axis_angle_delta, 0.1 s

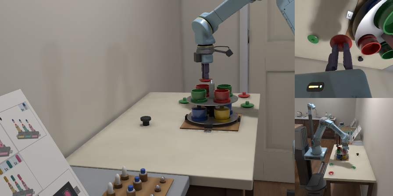R 498 -278 1007, 0 0 -100, -50 87 0, 13. Base. Camera 265 1160 1287, 31 -92 -24, -95 -30 -6

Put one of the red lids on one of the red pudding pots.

position: -0.1 4.5 2.3; rotation: 0.64 0.75 0.15 0.2; gripper: 0.0
base: 0.0 0.0 0.0
